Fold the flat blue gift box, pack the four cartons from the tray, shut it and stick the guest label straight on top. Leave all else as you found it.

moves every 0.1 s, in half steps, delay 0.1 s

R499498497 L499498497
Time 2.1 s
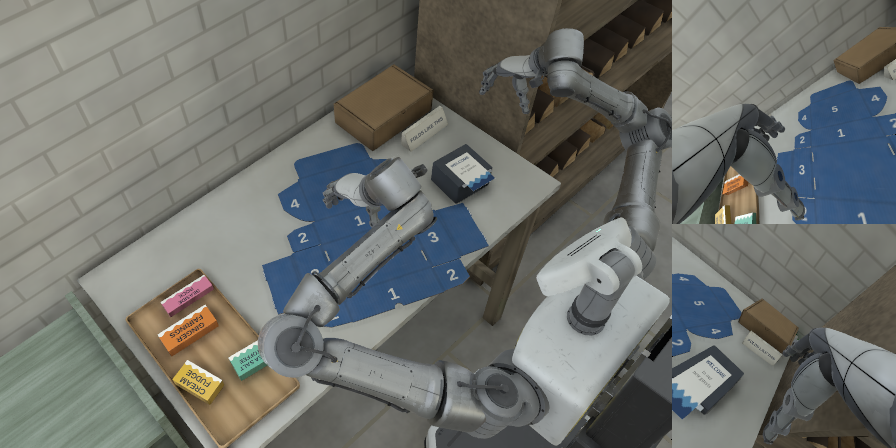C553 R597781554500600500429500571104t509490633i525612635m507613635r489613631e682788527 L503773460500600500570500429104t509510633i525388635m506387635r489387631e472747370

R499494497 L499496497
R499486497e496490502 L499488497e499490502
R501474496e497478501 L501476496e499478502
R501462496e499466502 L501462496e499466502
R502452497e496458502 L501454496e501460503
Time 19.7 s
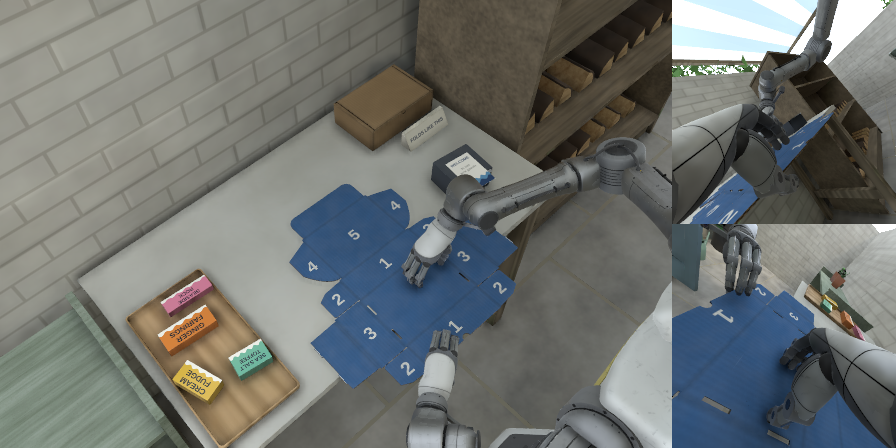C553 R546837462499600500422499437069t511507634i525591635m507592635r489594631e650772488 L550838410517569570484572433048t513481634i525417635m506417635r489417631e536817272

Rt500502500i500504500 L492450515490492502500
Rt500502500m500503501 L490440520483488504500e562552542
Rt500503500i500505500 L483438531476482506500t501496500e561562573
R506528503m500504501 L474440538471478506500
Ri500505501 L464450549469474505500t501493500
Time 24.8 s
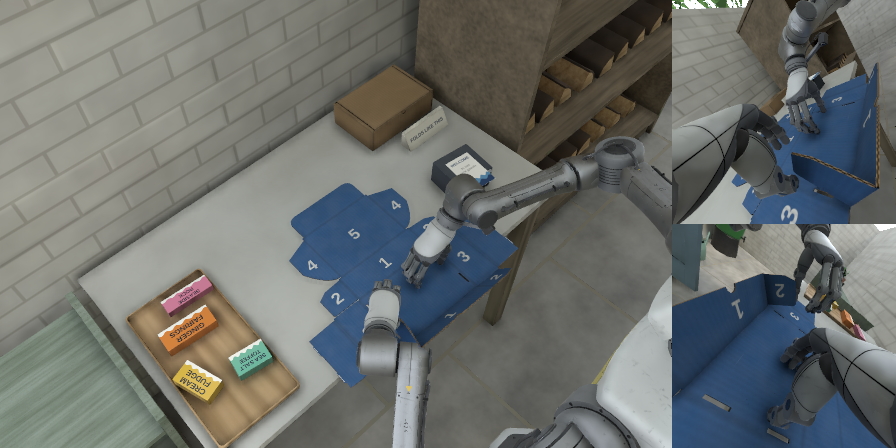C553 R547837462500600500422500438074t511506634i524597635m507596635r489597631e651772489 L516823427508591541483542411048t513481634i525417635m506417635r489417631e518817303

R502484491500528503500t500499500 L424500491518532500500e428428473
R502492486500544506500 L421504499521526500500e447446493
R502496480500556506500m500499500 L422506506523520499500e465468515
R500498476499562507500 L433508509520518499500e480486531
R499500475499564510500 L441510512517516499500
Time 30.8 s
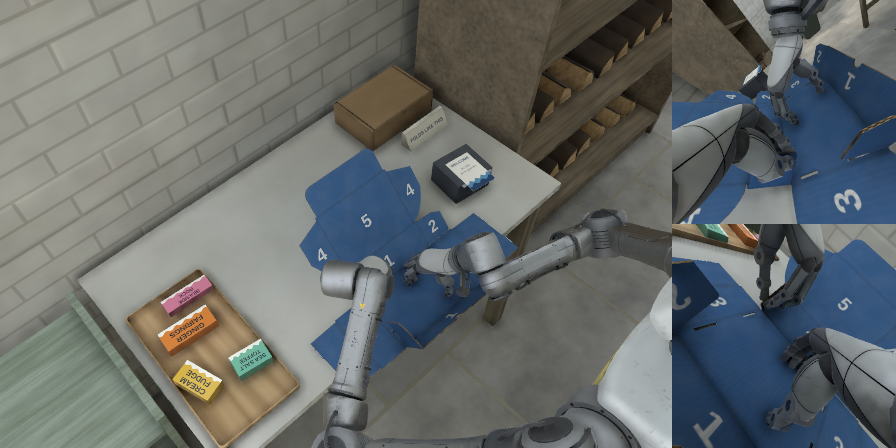C553 R545837450503600499413503550077t511504633i525600635m506595634r489597631e647807467 L513827440495600506439502421000t518455632i525440635m506438633r489440632e495792333

Ri499495501m501511504 L525530487502490504500t500489496
Ri499495500 L522530490500490506500t500489496r500501500
Rm501512503 L519530493499494504500t500489496
Ri500496500 L515530498497496503500t500489496i499511496
Rm501512503 L516532501t500490496r500503499
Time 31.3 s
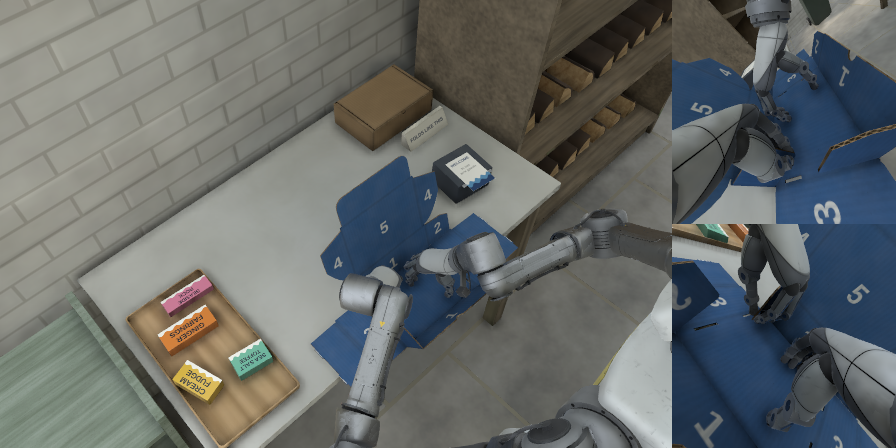C553 R545837450503600499413503550075t511504633i524596635m506596635r489597631e647807467 L517833438490599507444500417000t518454632i524439635m506438633r489442631e499798330

Rm501513503 L516536503497500500500t500490496r500502499
L513532504t500490496
Ri501499500 L510528504t500489496
Rm501514502 L507526501t501487495i499509496
L506526500501502496500t501487495i499507497
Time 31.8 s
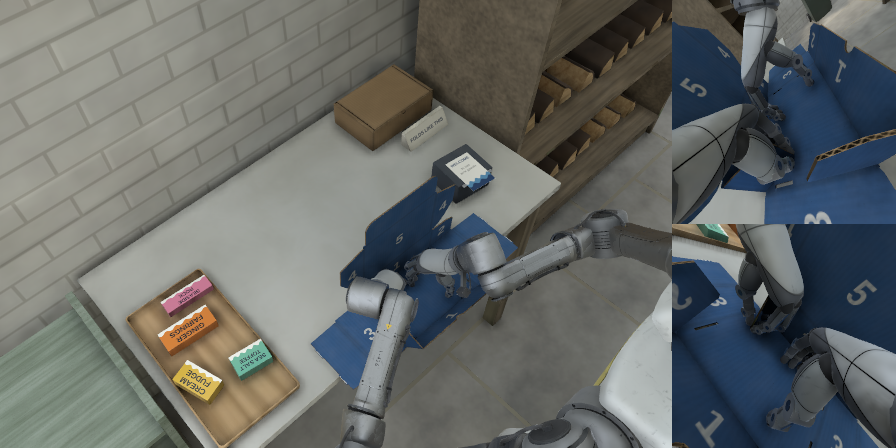C553 R545837450503600499413503550075t511504633i525595635m507597635r489597631e647807467 L519837439489599507445499417001t517458633i524442634m506438633r489444630e501800331

Ri500501500 L501526496508504491500t501486495
Ri500501501 L500524492516504488500t501486495
L497522489526504480500t501486495
L495522488534506474500t501487496
Ri500502500 L497520489531506477500t501488496
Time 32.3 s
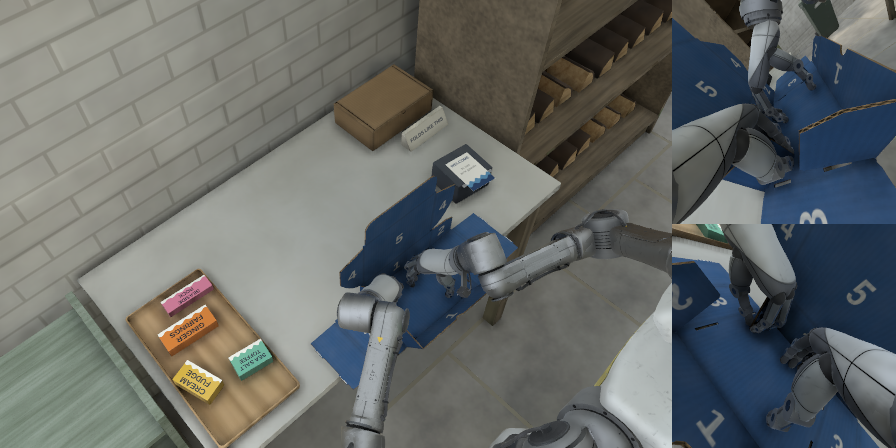C553 R545837450503600499413503550075t511504633i525595636m506597635r489597631e647807467 L518837438502597525443521420000t518455632i524439635m506438633r489444630e502803321

Ri500503500 L500518494518504486500t500490497
Rm501514502 Lt500491497
Lt500492497
Ri500504499 Lt500491497
R504518501t500498500i501507499m501517501r500503500 Lt500491497
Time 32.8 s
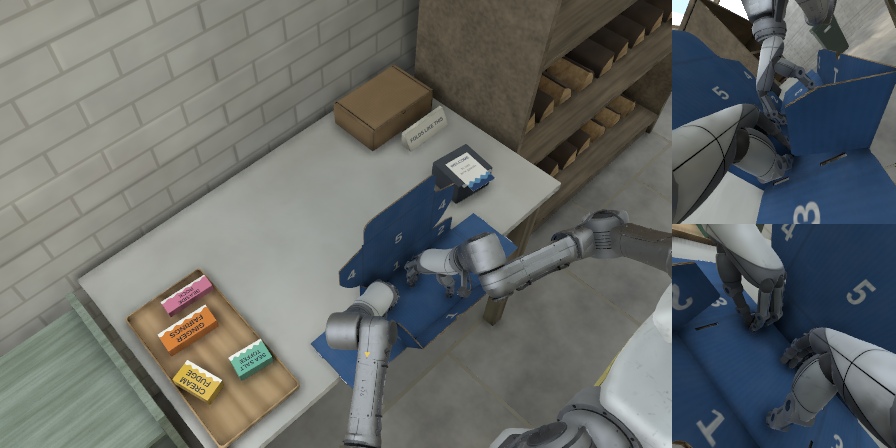C553 R545837450503600499413503550075t511504633i525595636m506597635r489597631e647807467 L517837437507594532444531423000t518453631i525438635m506438633r489443631e503804317

R506498503t499494500i501512499m501522500r500507500 Lt500492497
R509482508t499492501i500509500m501524500r500508500 Lt500492497
R515472516t499494500i499504500m501519498 Lt500492497
R536468535500500503500t501505500i499494501m500493500r500495500 Lt500492498
R566474562506500511500t501506500i500494500m499481500r500495500 Lt500492498
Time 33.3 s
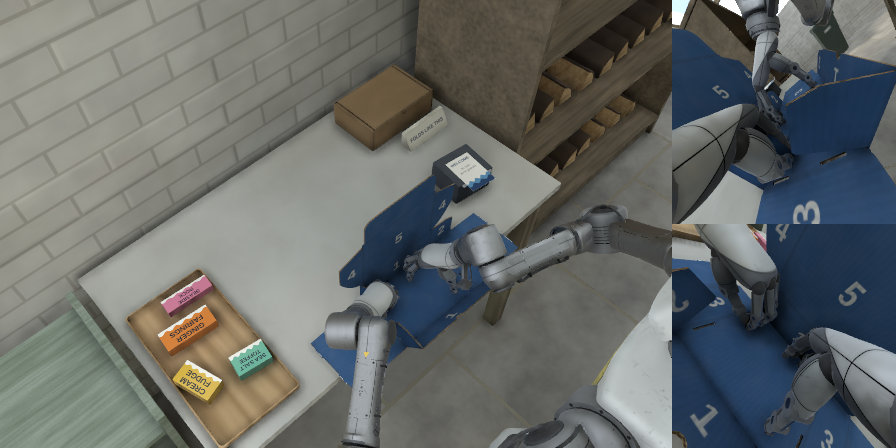C553 R549832453506600497413506549097t510498634i525605635m508619635r489604631e650805470 L517838437508594532444531423000t518452631i525437636m506438633r489442631e503804317

R587482583509498516500i500495500m499482500r500495500e626480527 Lt500492498
R593486591510498519500t501503500i500496500m499490500r500496500e641474522 Lt500492497
R590490594510500519500i500496500m500496500r500497500e641470511 Lt500492497
R590494594511500518500m500495500 Lt500492497
R576496595509500516500t500509500i500495500m500497500 Lt500492497
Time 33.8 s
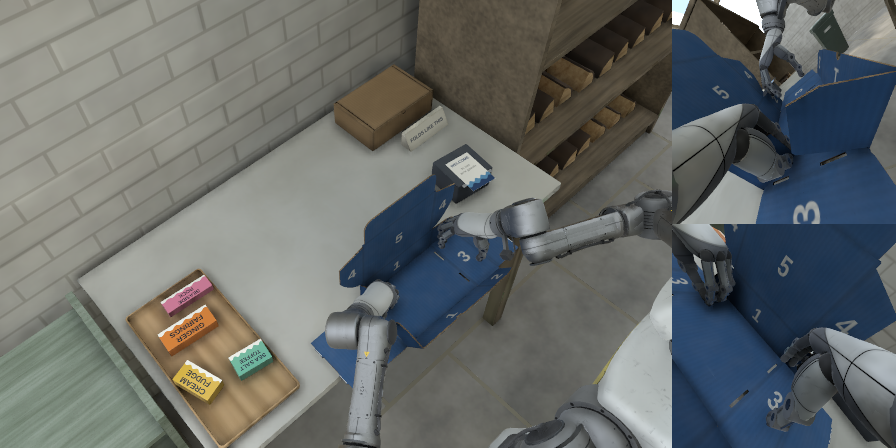C553 R570828477490599506413488548077t511505634i525597635m506599635r489597631e684798474 L517837437508594532444531423000t518452631i525437636m506438633r489442631e503804317

R553498596509500514500t500501500i500499500m500499500 Lt500492497
R523502588506500511500m500499500 Lt500492497
R495504568 Lt500492497
R472502534 Lt500492497
R457502497501500501500 Lt500492497
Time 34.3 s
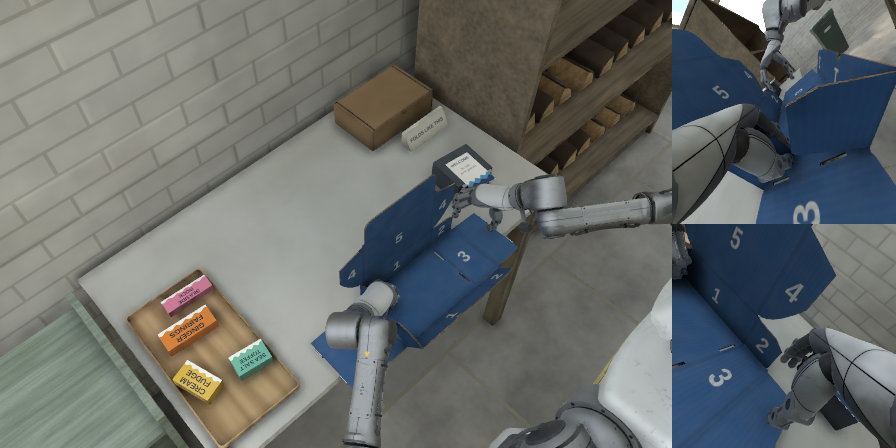C553 R574828495482598510414480547074t511506634i525596635m506597635r489597631e693793474 L517837437507594532444531423000t518452631i525437636m506438633r489442631e503804317

R470502468 Lt500492497
R503500452 Lt500492497
R524498443 Lt500493497
R528500439e520514483 Lt500493497
R516502434500502500500e506520481 Lt500493498
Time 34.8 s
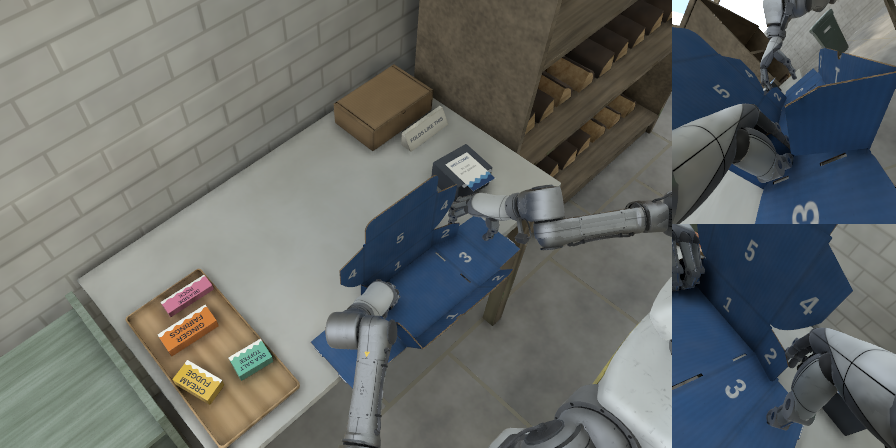C553 R574828484481598511415478547075t511506634i524597635m506597635r489597631e693798471 L518838437507594532444531423000t518452631i525437636m506438633r489442631e503804317

R503502428500504500500 Lt500492498
R485502427501506501500i501499500 Lt500493498
R464504430503510505500 L503516500t500493497
R447506436505514507500 Lt500493498
R435506444506518508500 Lt500493498
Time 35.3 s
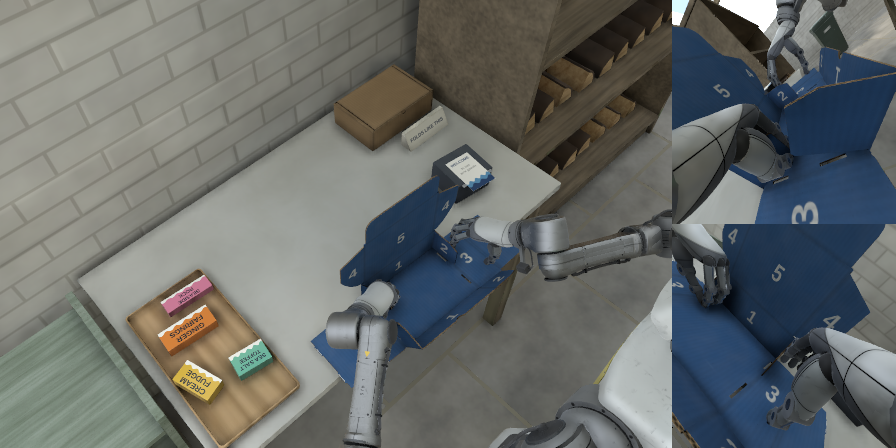C553 R569829467479597514419475554074t511506634i525596635m506597635r489597631e683811462 L518838437508594532444531423000t519452631i525437636m506438633r489442631e503804317

R428506460508522510500e403556456 Lt500493498
R424504477508526510500e400542462 Lt500493497
R432504492507524507500 Lt500493497
R446502503506518505500 Lt500493498
R466502507504510504500i500501500 Lt500493498
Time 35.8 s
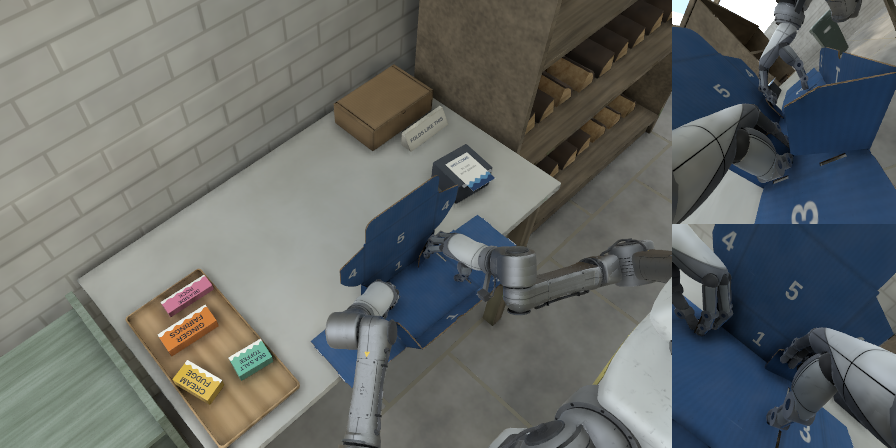C553 R552830462476594524433466567074t511506634i525596635m506596635r489597631e661821453 L518838437508594532444531423000t519451631i525437636m506438633r489441631e503804317

R482502508 Lt500493498
R509500502500496500500 Lt500494498i498513496
R542498492496488496500m501503500 Lt500494498
R572496495493480493500 Lt500494498
R587494511492472490500m500502500e604460545 Lt500494498
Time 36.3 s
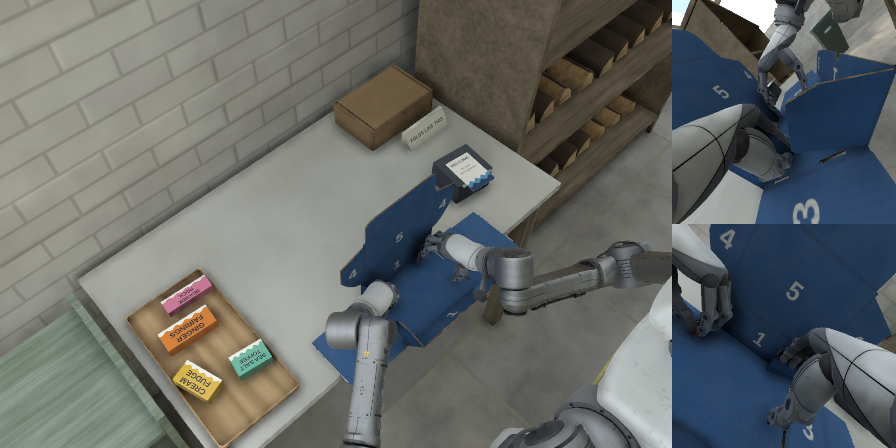C553 R557830461476595522430468563075t511506634i525596635m507597635r489597631e667820454 L518838438508594533444531423000t519451631i525436636m506438633r489442631e503804317

R588494536491468489500m499500500e615434563 Lt500494498
R580494561491468486500m500499500e613412572 Lt500494498
R564492566494470489500m500499500 Lt500494498
R547490550497470495500 Lt500494498
R538490523499472501500 Lt500494498
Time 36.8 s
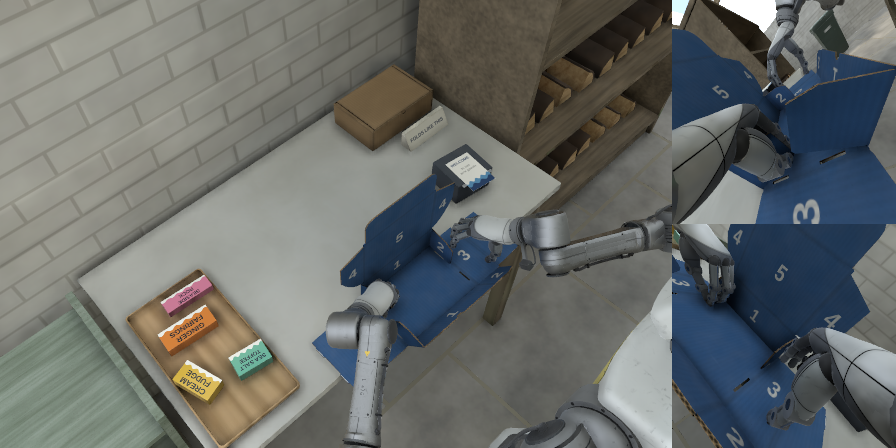C553 R575829473480597511412478543074t511506634i525597635m507597635r489597631e693801469 L518838438507594532444531423000t519451631i525436636m506438633r489442631e503804317

R537490501500472508500 Lt500494498
R547490472505470518500t499496500i500503500m500503500r500503500 Lt500494498
R561494441507468528500t499493500i500507500m500507500r500507500 Lt500494498
R561494423508466536500t498490500i500510500m500510500r500510500 Lt500494498
R547496418506468541500 Lt500494498
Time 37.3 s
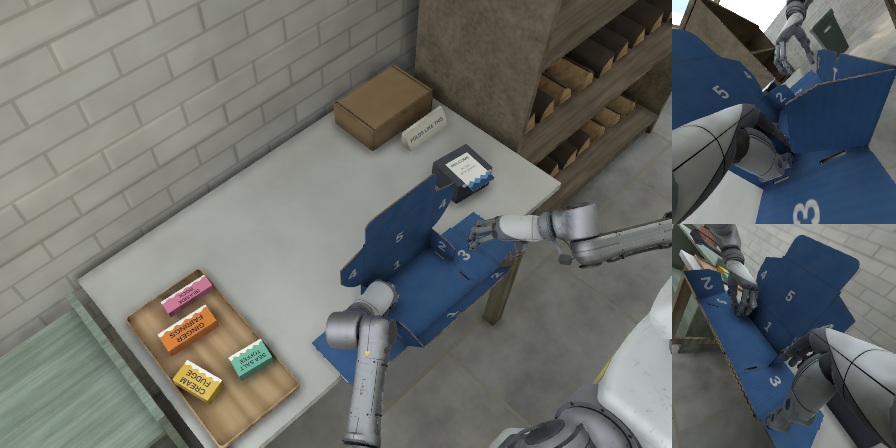C553 R586826464461592507410460516089t510499634i525604635m507603635r489604631e717794461 L518838438507594532444531423000t519451631i525436636m506438633r489442631e503804317

R516496423505472539500 Lt500494498
R481494429503480532500 Lt500494498
R457488461500486521500 Lt500494498
R449484508499488510500 Lt500494498
R447482544 Lt500494498
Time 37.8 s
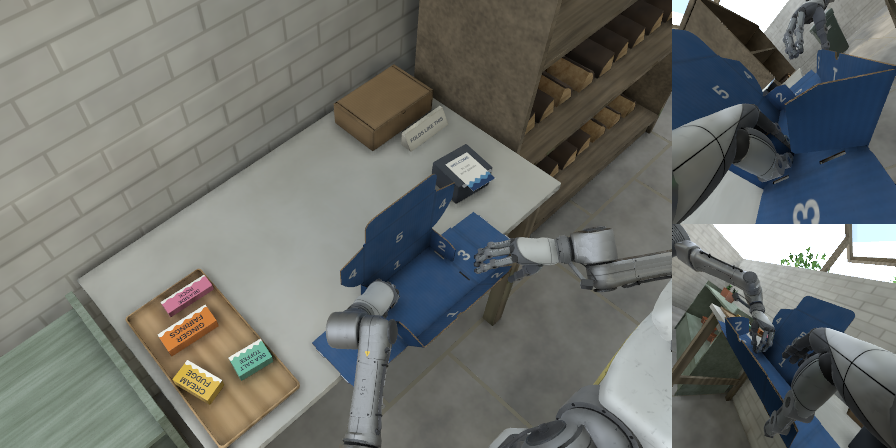C553 R581823452439579501421439500096t509495634i525607635m507607635r489608631e719801453 L518838438507594532444531423000t519451631i525436636m506438633r489442631e503804317

R442482553500496500500 Lt500494498
R433486539 Lt500494498
R427490521500502497500t500501500 Lt500494498
R426494498500508492500 Lt500494498
R434496478499514489500t501503500 Lt500494498
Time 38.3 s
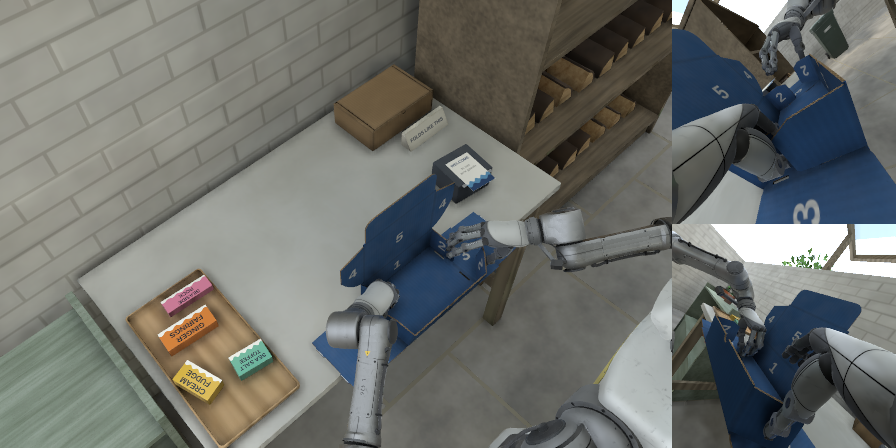C553 R565820460442581501419442500098t509493633i525607635m507607635r489608631e701801465 L518838438507594532444531423000t519451631i525436636m506438633r489442631e503804317

R443498462499516486500 Lt500494498
R452498454499516486500t501504500e423546487 Lt500494498
R465498452499516489500e432540482 Lt500494498
R482500454500514492500t501504501e449538476 Lt500494498
R494502462500510494500 Lt500494498
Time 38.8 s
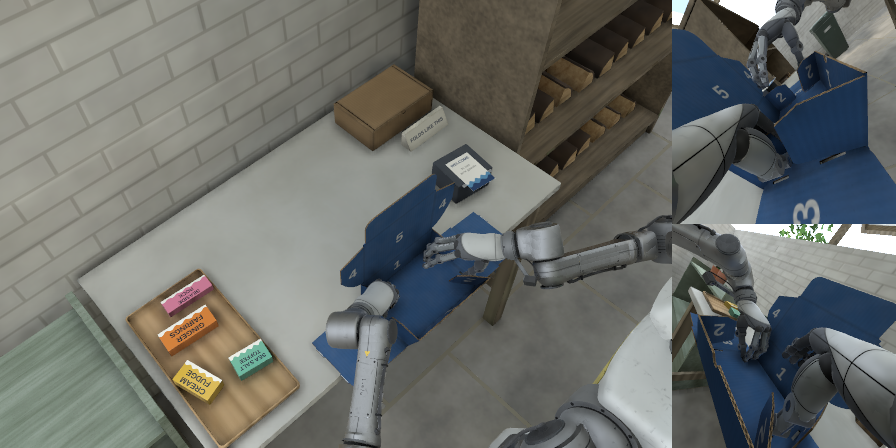C553 R554820450451587507414451512095t510496633i525607635m507607635r489608631e683812461 L518838438507594532444531423000t519451631i525436636m506438633r489442631e503804317

Rt500501501 Lt500494498
Lt500494498
Lt500494498
Rt500499500 Lt500494498
Rt500498500 Lt500494498
Lt500494498
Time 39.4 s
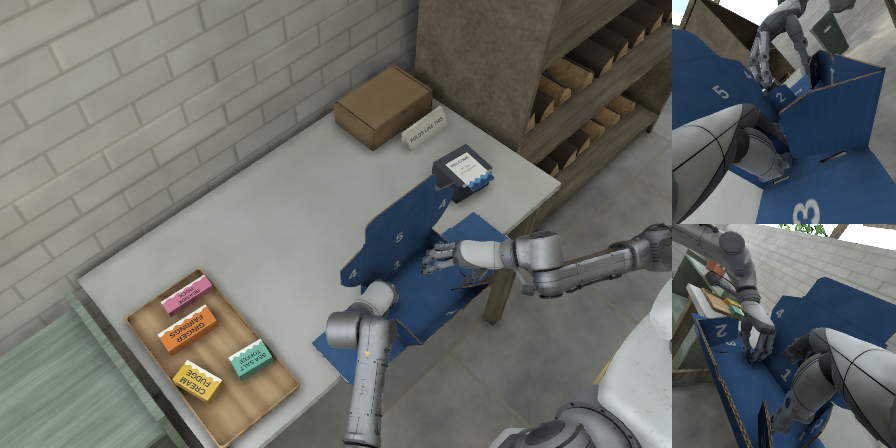C553 R554821448452588508413452514094t510497634i525607635m507607635r489608631e682814460 L518838438507594532444531423000t519451631i525436636m506438633r489442631e503804317

R500502500t500498500 Lt500494498
R500504500t500498499 Lt500494498
Lt500494498
Lt500494498
Lt500494498
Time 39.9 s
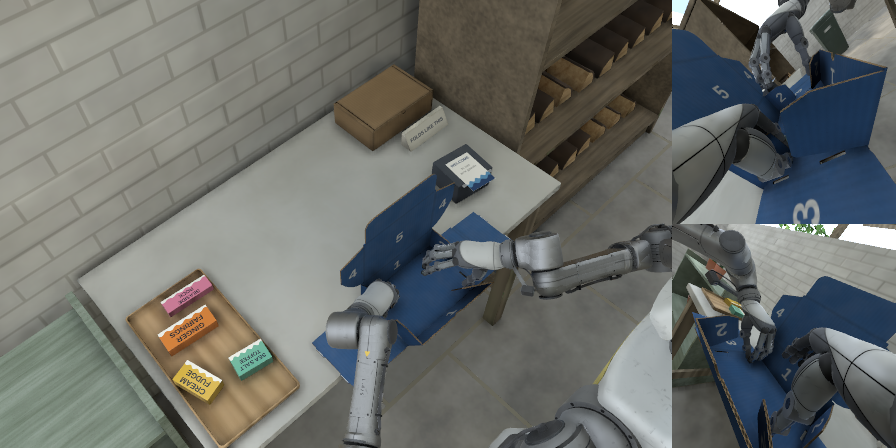C553 R554821448452588508413452514096t510495634i525607635m507607635r489608631e682814460 L518838438507594532444531423000t519451631i525436636m506438633r489442631e503804317

R502498504 Lt500494498
R507494534500502500500t500498500 Lt500494498
R518492564500504500500 Lt500494498
R541494574499506501500t500499500 Lt500494498
R565498569496506504500t500501500 Lt500494498
R594502557489508509500 Lt500494498
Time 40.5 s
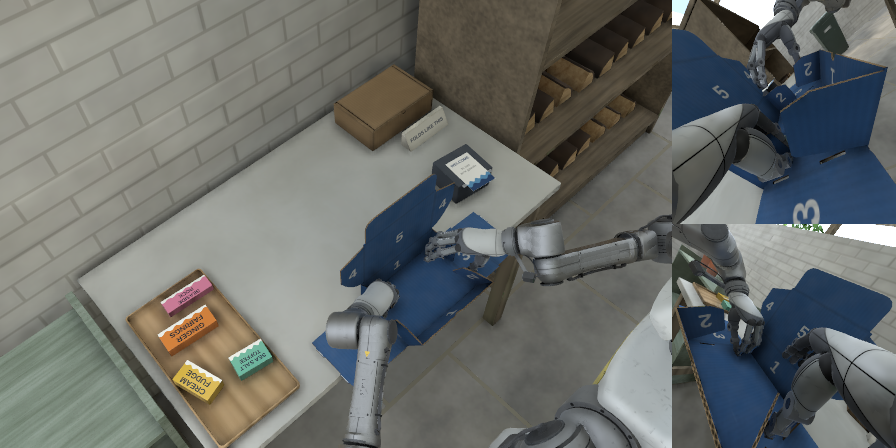C553 R560820460452587509414452517097t509494634i525607635m507607635r489608631e693808463 L518838438507594532444531423000t519451631i525436636m506438633r489442631e503804317

R615506549482510514500 Lt500494498
R625510540478512518500 Lt500494498
R628514537474514523500 Lt500494498
R624522539472516528500 Lt500494498
R620534543471518533500 Lt500494498
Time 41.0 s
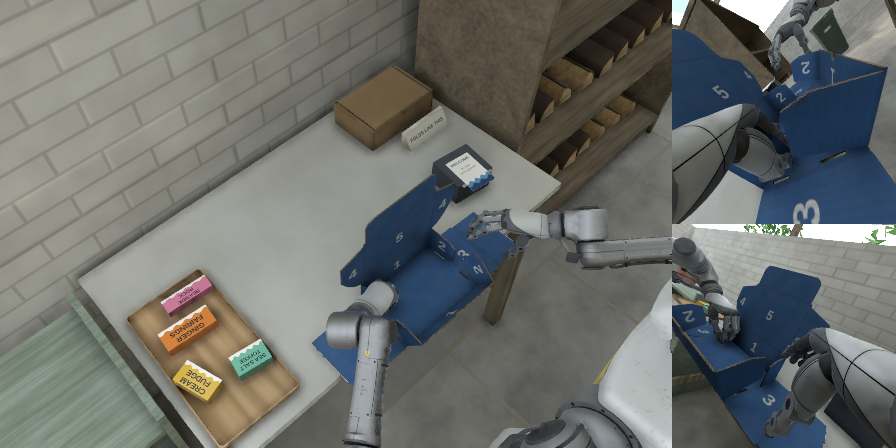C553 R589822471440580499425444534096t509495634i525607635m507607635r489608631e726800446 L518838438507594532444531423000t519451631i525436636m506438633r489442631e503804317

R613554545469518537500 Lt500494498
R606570544468520539500 Lt500494498
R584584535474518535500 Lt500494498
R557592524482514526500 Lt500494498
R526596510489508515500 Lt500494498
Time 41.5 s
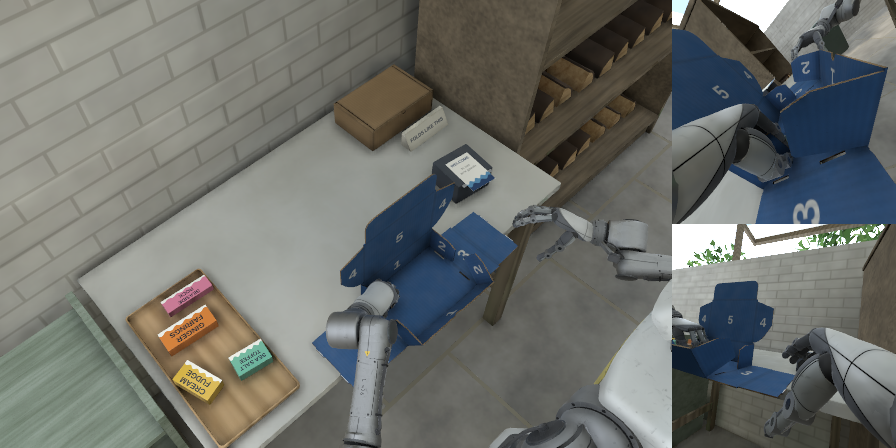C553 R614836481417556492451435558096t509495634i525607635m507607635r489608631e736804425 L518838438507594532444531423000t519451631i525436636m506438633r489442631e503804317

R504592501 Lt500494498
R488570492 Lt500494498
R478546486 Lt500494498
R469522478 Lt500494498
R466506472 Lt500494498
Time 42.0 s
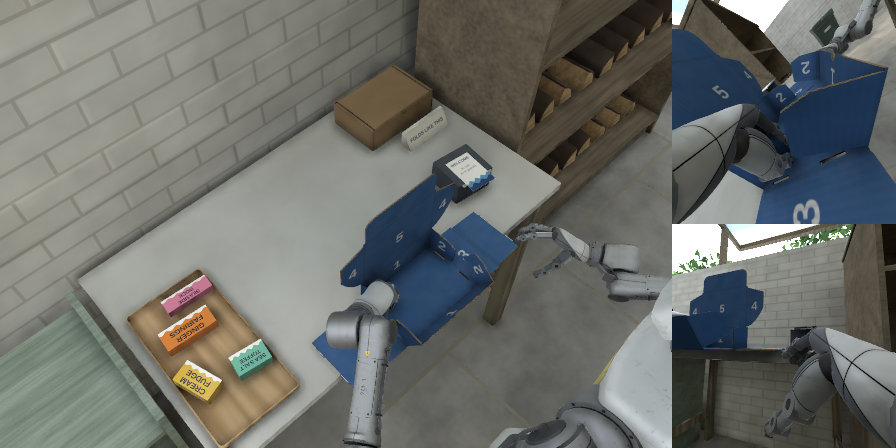C553 R613854481415552492455435561096t509495634i525607635m507607635r489608631e729812423 L518838438507594532444531423000t519451631i525436636m506438633r489442631e503804317

R473478476 Lt500494498
R484452485 Lt500494498
R488434489 Lt500494498
R485430487 Lt500494498
R479430481501500499500 Lt500494498
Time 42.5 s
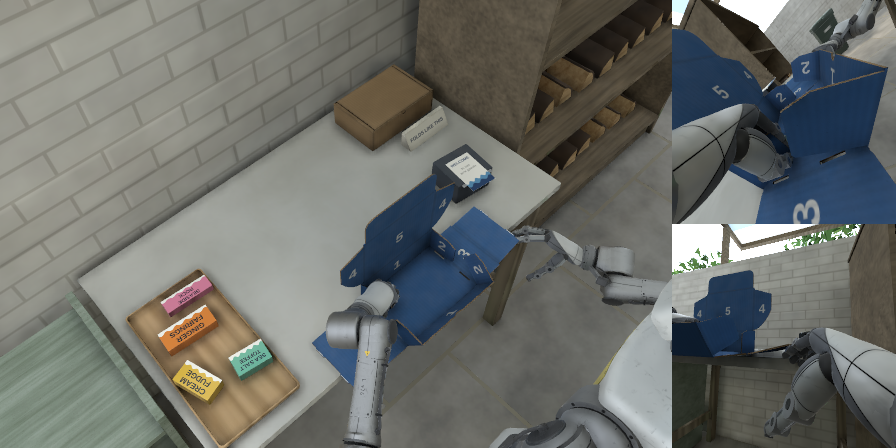C553 R607845476415552492454436561096t509495634i525607635m507607635r489608631e730812419 L518838438507594532444531423000t519451631i525436636m506438633r489442631e503804317

R473432476504500498500 Lt500494498
R467436471510502495500 Lt500494498
R463440464515504492500 Lt500494498
R460448461518506492500 Lt500493498
R457456461519504493500 Lt500494498
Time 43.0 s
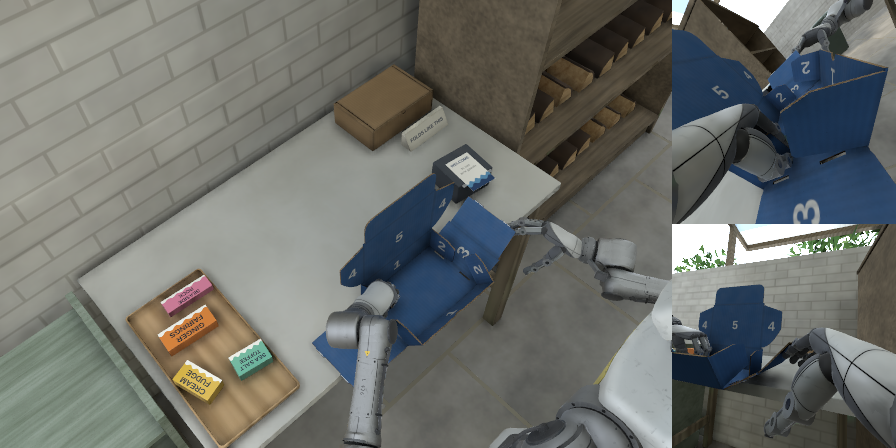C553 R599829469418557498453433558096t509495634i524607635m507607635r489608631e726817412 L518838438507594532444531423000t519451631i525436636m506438633r489442631e503804317

R454466461521504495500 Lt500494498
R453476460518504495500 Lt500494498
R454486459514504496500 Lt500494498
R455492460510504498500 Lt500494498
R460498464508504500500 Lt500494498
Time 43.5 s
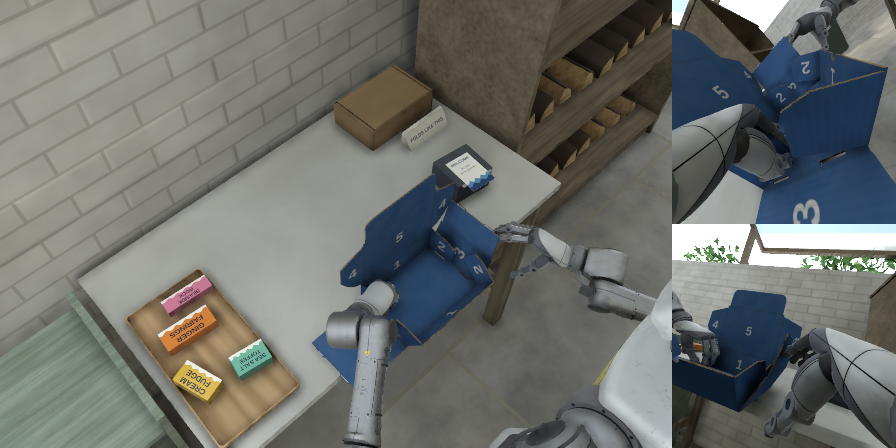C553 R588823460421560511452428549097t509495634i524608635m507607635r489608631e714827401 L518838438507594532444531423000t519451631i525436636m506438633r489442631e503804317

R463500467506506503500 Lt500494498
R467502471497516506500 Lt500494498
R469502475490524508500 Lt500494498
R472500477488528505500i501498501 Lt500494498
R472498480489528501500 Lt500494498
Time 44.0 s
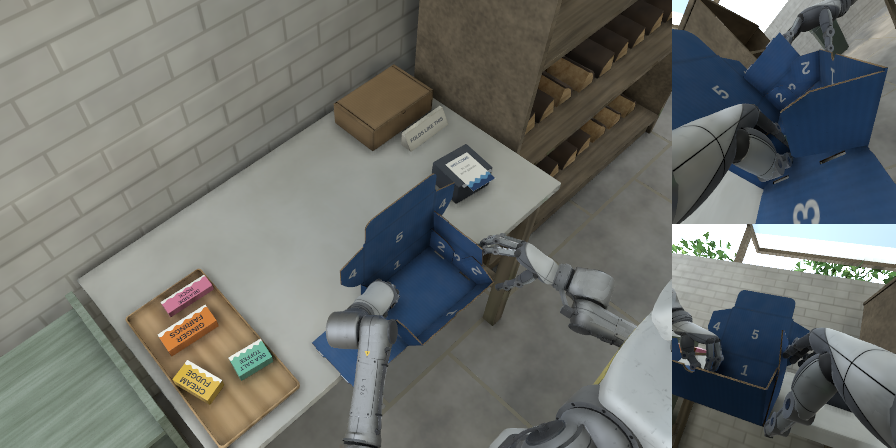C553 R579822453421557521462427556096t509495634i525608635m507607635r489608631e694834376 L518838438507594532444531423000t519451631i525436636m506438633r489442631e503804317

R471494490491520495500e422502438 Lt500494498
R467490500495508488500i501500500e452510505 Lt500494498
R465488512496496478500e480522582 Lt500494498
R463488518496490472500e493526628 Lt500494498
R475492516497492479500e499518606 Lt500494498
